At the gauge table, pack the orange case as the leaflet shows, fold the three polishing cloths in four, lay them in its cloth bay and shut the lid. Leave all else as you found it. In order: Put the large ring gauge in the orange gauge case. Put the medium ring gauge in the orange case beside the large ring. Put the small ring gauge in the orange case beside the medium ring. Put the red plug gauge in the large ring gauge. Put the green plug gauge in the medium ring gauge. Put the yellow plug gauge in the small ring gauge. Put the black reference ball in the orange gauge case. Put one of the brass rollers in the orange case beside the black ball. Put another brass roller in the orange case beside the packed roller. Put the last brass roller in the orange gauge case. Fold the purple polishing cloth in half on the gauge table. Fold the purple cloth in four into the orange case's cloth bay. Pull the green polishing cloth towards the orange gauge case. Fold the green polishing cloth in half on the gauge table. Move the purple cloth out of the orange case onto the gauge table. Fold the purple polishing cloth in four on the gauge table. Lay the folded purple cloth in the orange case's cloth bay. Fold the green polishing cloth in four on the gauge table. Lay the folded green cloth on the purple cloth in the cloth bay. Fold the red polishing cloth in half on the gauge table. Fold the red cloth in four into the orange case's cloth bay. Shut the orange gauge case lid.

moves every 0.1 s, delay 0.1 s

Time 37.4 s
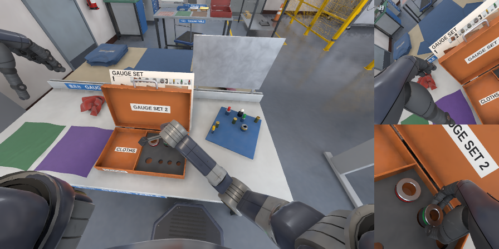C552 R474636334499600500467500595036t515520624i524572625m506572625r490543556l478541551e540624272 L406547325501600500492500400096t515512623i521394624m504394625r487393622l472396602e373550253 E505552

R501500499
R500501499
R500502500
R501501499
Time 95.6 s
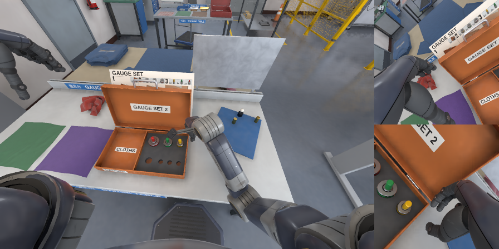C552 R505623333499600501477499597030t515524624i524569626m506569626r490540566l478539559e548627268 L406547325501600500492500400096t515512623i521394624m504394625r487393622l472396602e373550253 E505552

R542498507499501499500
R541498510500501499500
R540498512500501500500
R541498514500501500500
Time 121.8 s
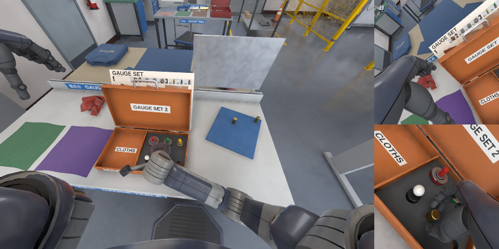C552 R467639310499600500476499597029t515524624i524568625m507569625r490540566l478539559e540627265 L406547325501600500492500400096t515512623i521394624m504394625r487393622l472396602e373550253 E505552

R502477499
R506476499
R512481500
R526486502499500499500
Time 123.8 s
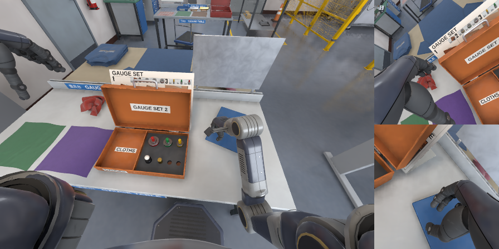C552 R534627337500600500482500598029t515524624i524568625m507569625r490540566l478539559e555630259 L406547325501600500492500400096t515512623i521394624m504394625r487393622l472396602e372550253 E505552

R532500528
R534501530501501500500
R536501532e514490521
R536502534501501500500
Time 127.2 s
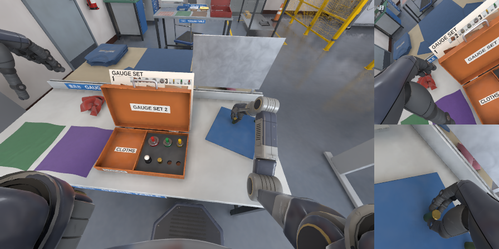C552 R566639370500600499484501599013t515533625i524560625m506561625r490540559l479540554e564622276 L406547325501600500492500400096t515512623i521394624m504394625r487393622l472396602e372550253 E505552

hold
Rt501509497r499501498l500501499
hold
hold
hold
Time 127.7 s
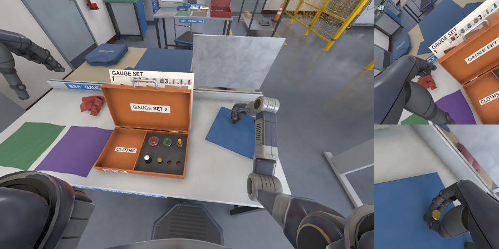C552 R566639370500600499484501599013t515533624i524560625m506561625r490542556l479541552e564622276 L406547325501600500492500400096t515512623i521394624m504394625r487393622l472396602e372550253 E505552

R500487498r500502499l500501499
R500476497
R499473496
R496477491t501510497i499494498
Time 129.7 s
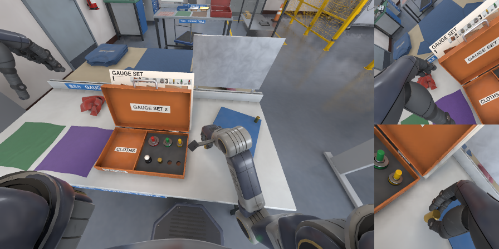C552 R517624321500600501480500598012t514533624i524559626m506561625r490543555l478542551e553631254 L406547325501600500492500400096t515512623i521394624m504394625r487393622l472396602e373550253 E505552

R466499480500499500500
R465500483
R463501487500499501500
R460502490500498501500
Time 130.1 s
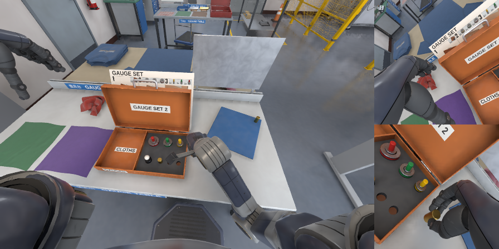C552 R502624312501600500478500598012t514533624i524559626m506561625r490543555l478542551e550631256 L406547325501600500492500400096t515512623i521394624m504394625r487393622l472396602e373550253 E505552

R459504492
R461507494
R469511496
R479515498
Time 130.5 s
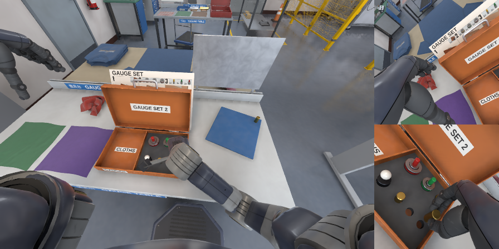C552 R482627309500600500476500597012t515533624i524559626m506561625r490543555l478542551e543628264 L406547325501600500492500400096t515512623i521394624m504394625r487393622l472396602e373550253 E505552

R489516499
R496515499
R500508499
hold
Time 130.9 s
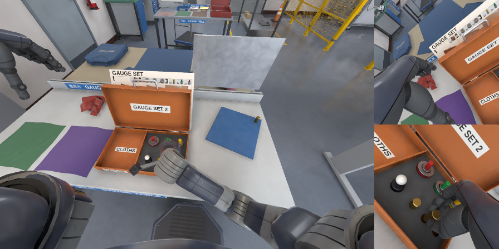C552 R477634309500600500476500597012t514533624i524559626m506561625r490543555l478542551e544629262 L406547325501600500492500400096t515512623i521394624m504394625r487393622l472396602e373550253 E505552

hold
R501499500
R502500500500500503500
R502501500499500505500
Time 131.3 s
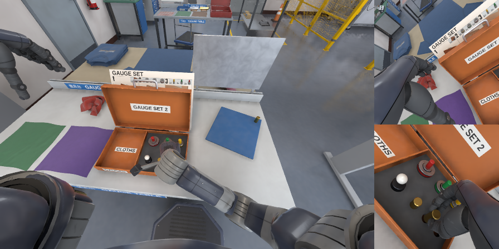C552 R477634309499600500476500597012t514533624i524559626m506561625r490543555l478542551e544629262 L406547325501600500492500400096t515512623i521394624m504394625r487393622l472396602e373550253 E505552

R502501500499500504500
R502502500
R501502499
R500502499
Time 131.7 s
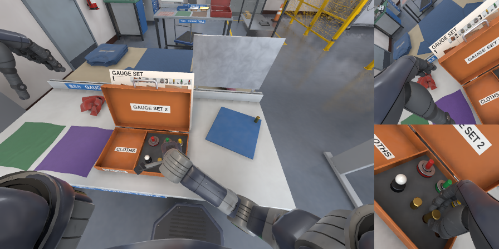C552 R478635309495600499476500597012t514533624i524559626m506561625r490543555l478542551e546630259 L406547325501600500492500400096t515512623i521394624m504394625r487393622l472396602e373550253 E505552

R500503499
R501503499
R502502499
R501502499
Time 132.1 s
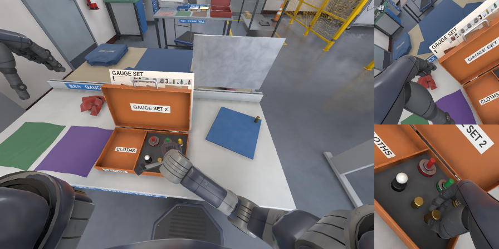C552 R478637309495600499476500597012t514533624i524559626m506561625r490543555l478542551e547630258 L406547325501600500492500400096t515512623i521394624m504394625r487393622l472396602e373550253 E505552

R501503499
R501503499
R501502499
R501502499
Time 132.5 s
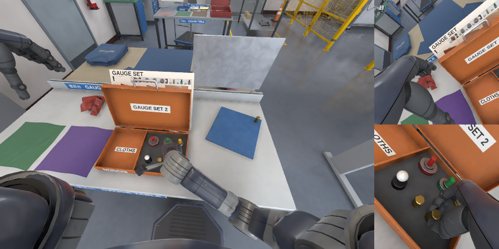C552 R478638309495600499476500597012t514533624i524559626m506561625r490543555l478542551e547630257 L406547325501600500492500400096t515512623i521394624m504394625r487393622l472396602e373550253 E505552

R501502499
R501502499t502512497i499491497
hold
hold
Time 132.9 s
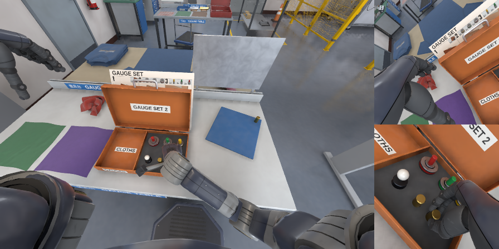C552 R478640309495600499476500597012t515533624i524559626m506561625r490543555l478542551e547630256 L406547325501600500492500400096t515512623i521394624m504394625r487393622l472396602e373550253 E505552

hold
R500500499t501506498i499496498m500497499
Rt500500499i499500500m500499500
Rt500499500i500502500m500502500
R501499499t500498500i500503500m500503500
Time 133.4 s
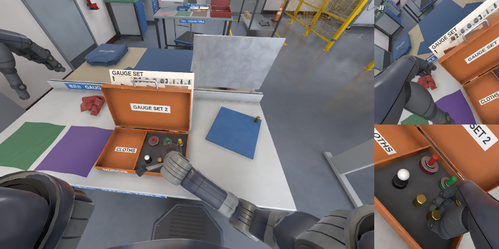C552 R478640309495600499476500597014t514531624i524560626m506561625r490543555l478542551e547630256 L406547325501600500492500400096t515512623i521394624m504394625r487393622l472396602e373550253 E505552

Rt500497500i500504500m500504500
Rt500493500i500509500m500508500r500499502l500499501
Rt501494500m500505500r500496504l501497503
Rt501496500i500505500r500499505l501498505
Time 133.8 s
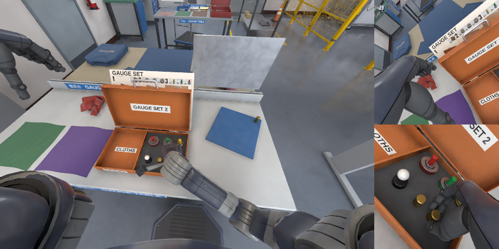C552 R478640309495600499476500597025t514527624i524566626m506567625r490543556l478541551e547630256 L406547325501600500492500400096t515512623i521394624m504394625r487393622l472396602e373550253 E505552

Rr500499503
Rr500500506
Rl500501503
Rr500499505
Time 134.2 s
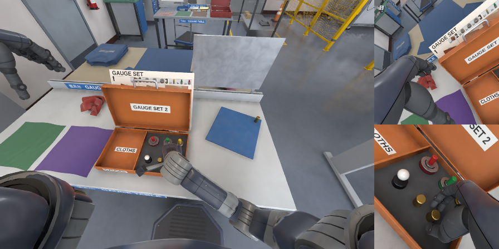C552 R478640309495600499476500597030t515524624i524569626m506569625r490541562l479539556e547630256 L406547325501600500492500400096t515512623i521394624m504394625r487393622l472396602e373550253 E505552

Rr500500502l500500503
Rr500500501
hold
hold
R501488499
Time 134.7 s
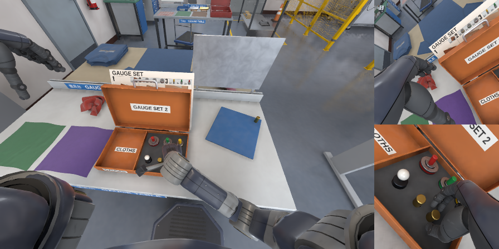C552 R478640309495600499476500597030t515524624i524569626m506569625r490540566l478539559e547630256 L406547325501600500492500400096t515512623i521394624m504394625r487393622l472396602e373550253 E505552

R502477499
R506476500
R513480501500500499500
R526485503501501498500
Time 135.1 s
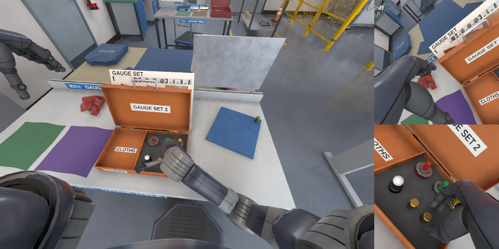C552 R479631309495600499476499597030t515524624i524569626m506569625r490540566l478539559e545629260 L406547325501600500492500400096t515512623i521394624m504394625r487393622l472396602e373550253 E505552

R539490506501501497500
R548494509500502497500
R550495511500502497500
R547497512500502498500
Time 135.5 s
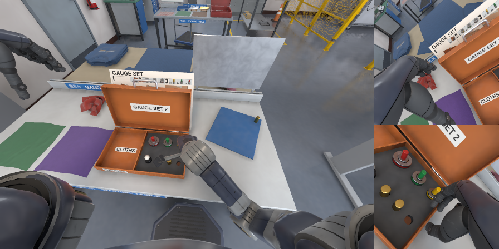C552 R497627313499600500479500598030t515524624i524569626m506569625r490540566l478539559e549630257 L406547325501600500492500400096t515512623i521394624m504394625r487393622l472396602e373550253 E505552

R542499512500502499500
R540500512
R539500513501502500500
R539500515501503500500
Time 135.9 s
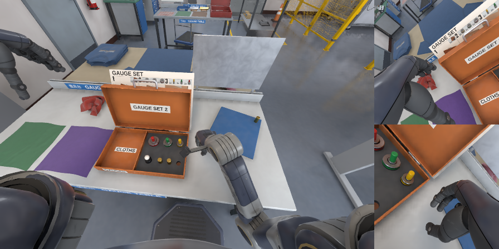C552 R516627319500600500481500598030t515524624i524569626m506569625r490540566l478539559e553632251 L406547325501600500492500400096t515512623i521394624m504394625r487393622l472396602e373550253 E505552

R539499516500503500500
R539500517500503500500
R539500517500503499500
R539499518500503499500
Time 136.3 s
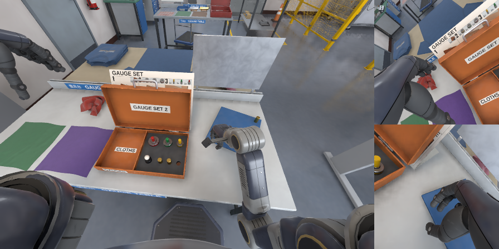C552 R533627326500600500485500599030t515524624i524569626m506569625r490540566l478539559e554632250 L406547325501600500492500400096t515512623i521394624m504394625r487393622l472396602e373550253 E505552

R539499519500503500500
R538500519501504500500
R537500519501504500500
R537499520500503500500e511495516
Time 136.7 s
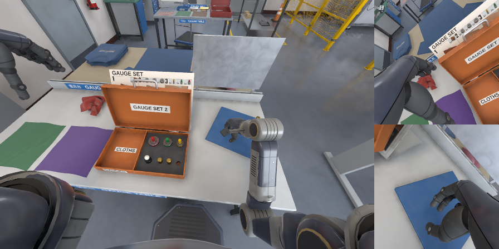C552 R549627335500600500491500600030t515524624i524569626m506569625r490540566l478539559e555631255 L406547325501600500492500400096t515512623i521394624m504394625r487393622l472396602e372550253 E505552

R537499521500503500500
R536500521
R536500521501502500500
R538500524501503500500
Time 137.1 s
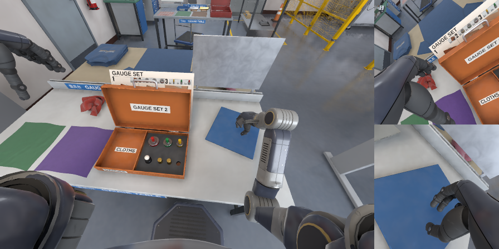C552 R565627345500600500494500600030t515524624i524569626m506569625r490540566l478539559e560628263 L406547325501600500492500400096t515512623i521394624m504394625r487393622l472396602e372550253 E505552

R540500527500503500500
R542501528500503499500
R542501529501503499500
R538502529501503500500
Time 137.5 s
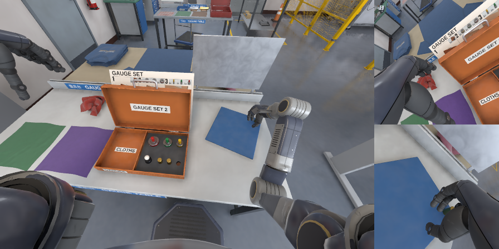C552 R583628357500600500498500600030t515524624i524569626m506569625r490540566l478539559e566623272 L406547325501600500492500400096t515512623i521394624m504394625r487393622l472396602e372550253 E505552

R535504527
R527505523501502500500
R519506518
R510512512
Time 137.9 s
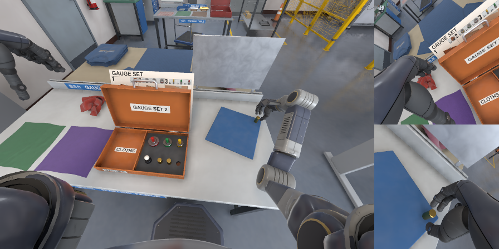C552 R597630369499600500502500600030t515524624i524569626m506569625r490540566l478539559e572616281 L406547325501600500492500400096t515512623i521394624m504394625r487393622l472396602e372550253 E505552

R504518507
R501520503
R500518501
R500510499
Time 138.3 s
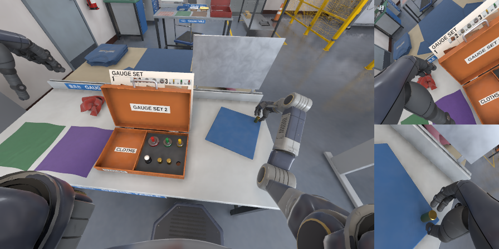C552 R599637372500600500502500600030t515524624i524569626m506569625r490540566l478539559e573616281 L406547325501600500492500400096t515512623i521394624m504394625r487393622l472396602e372550253 E505552

R500503499
hold
hold
Rt500504500i500494499m501497500
R500499499t500505500m501496500
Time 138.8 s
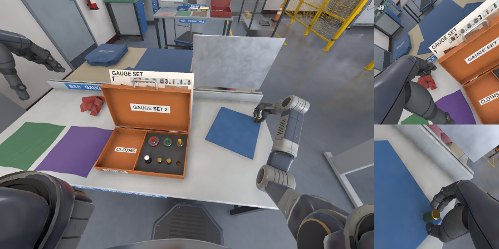C552 R599639372500600501502499600030t515524624i524569626m506569625r490540566l478539559e572617281 L406547325501600500492500400096t515512623i521394624m504394625r487393622l472396602e372550253 E505552

Rt500505500i500494500
Rt500504500i500496500m500496500
Rt500504500i500496500m500496500
Rt500504500i500495500m500496500
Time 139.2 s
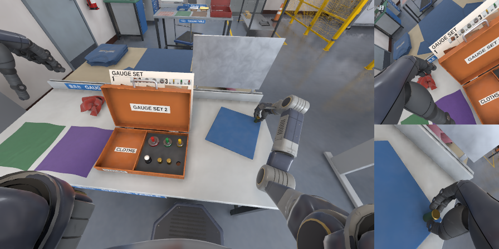C552 R599639372500600500502500600018t515530624i524562625m507564625r490540566l478539559e572617281 L406547325501600500492500400096t515512623i521394624m504394625r487393622l472396602e372550253 E505552

Rt500504500i500495500m500496500
Rt500499500i499500500m500495500
R500500499t500505498i499498499m499499499
Rt501510497i499496498m499498498r500500498l501500498
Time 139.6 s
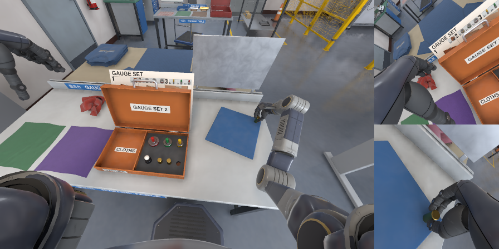C552 R599639373500600501502499600015t515530625i524560626m507560626r490540566l478539559e572617281 L406547325501600500492500400096t515512623i521394624m504394625r487393622l472396602e372550253 E505552

Rt501512497r500500497
Rt501510498l501501497
Rt501508498m500497499r500500497
Ri498495499m500496499r500500497l500500498
